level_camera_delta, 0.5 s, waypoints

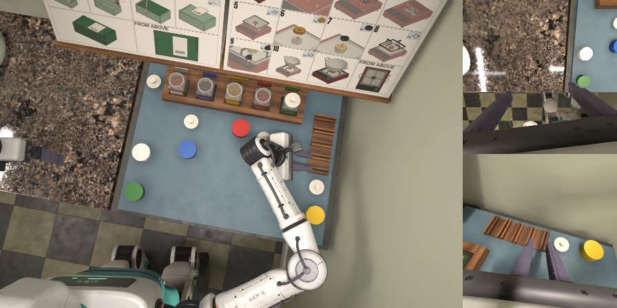R 240 1056 134, 67 74 -1, -2 0 -100, 27. L -500 880 120, 0 100 0, 100 0 -2, 128. Base. Camera 1158, 1 99 15, 100 -1 0

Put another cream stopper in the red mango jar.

R527531437501550506500 L500500500 B500500500
